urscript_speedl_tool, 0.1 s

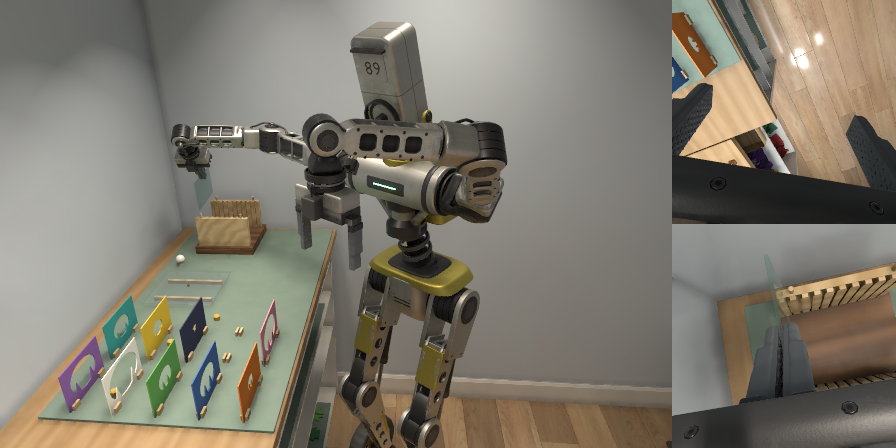R -495 594 1776, 7 83 56, 99 0 -11, 2. L -30 429 834, 0 100 0, 71 0 -70, 110. Base. Camera 860, -2 41 91, 100 4 0

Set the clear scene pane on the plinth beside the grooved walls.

speedl(in_tool([-0.026, 0.002, 0.031, 0.00, 0.00, 0.00]), a=5) # right
rq_move(255) # right
speedl(in_tool([0.000, 0.000, 0.000, 0.00, 0.00, 0.00]), a=5) # left
rq_move(0) # left
set_base([0.000, 0.000, 0.00])
